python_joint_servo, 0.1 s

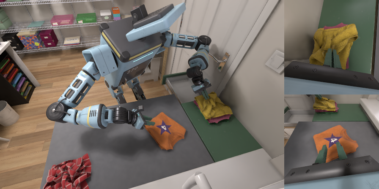R joints 51 68 -36 129 -96 41 -34, 447 -190 882, 38 72 -58, 92 -34 18, 31. L joints 114 48 -99 119 39 -79 41, 566 233 877, 64 15 -75, -43 -74 -51, 3. Torso joints 385. Base. Camera 719 -510 1553, -51 46 -73, 67 74 0
right.servo_j([0.892, 1.184, -0.629, 2.243, -1.679, 0.717, -0.592])
right.gripper.move(0.031)
left.servo_j([1.986, 0.840, -1.735, 2.078, 0.681, -1.386, 0.723])
left.gripper.move(0.003)
torso.move(0.385)
base.move(0.000, 0.000, 0.000)

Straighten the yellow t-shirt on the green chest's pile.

right.servo_j([0.947, 1.114, -0.631, 2.213, -1.721, 0.774, -0.410])
left.servo_j([1.986, 0.840, -1.736, 2.079, 0.680, -1.386, 0.723])
left.gripper.move(0.000)
